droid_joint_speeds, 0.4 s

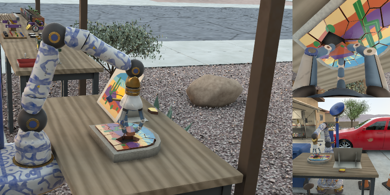R joints 8 9 -7 109 2 65 -45, 429 -89 82, -4 3 -100, 88 48 -2, 38, tips 0 -26 146, 22 14 145, -25 13 146. Torso joints 415. Base. Camera -183 -1535 709, 41 86 -30, 91 -41 6

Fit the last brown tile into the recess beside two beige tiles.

[0.10, -0.13, -0.02, 0.22, 0.00, -0.08, -0.57, 0.84, 0.000, 0.000, 0.000, 0.000, 0.000, 0.000, 0.000, 0.000, 0.000, 0.000, 0.000, 0.000, 0.000]
